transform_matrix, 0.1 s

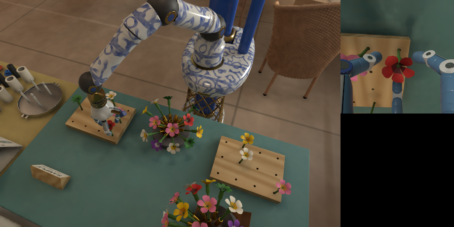R 530 -291 108, 1 0 -100, 89 -45 1, 57, tips 0 -36 147, 31 18 147, -32 18 147. Base. Camera 899 139 867, -55 -22 -81, -36 93 -1
matrix: 0.454 0.891 0.010 0.530 0.891 -0.454 0.003 -0.291 0.008 0.008 -1.000 0.108; gripper: 0.057; thumb: 0.000 -0.036 0.147; index: 0.031 0.018 0.147; middle: -0.032 0.018 0.147
base: 0.000 0.000 0.000

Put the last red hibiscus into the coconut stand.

matrix: 0.454 0.891 0.013 0.531 0.891 -0.454 0.002 -0.291 0.008 0.011 -1.000 0.096; gripper: 0.034; thumb: 0.000 -0.024 0.147; index: 0.020 0.012 0.147; middle: -0.022 0.012 0.147
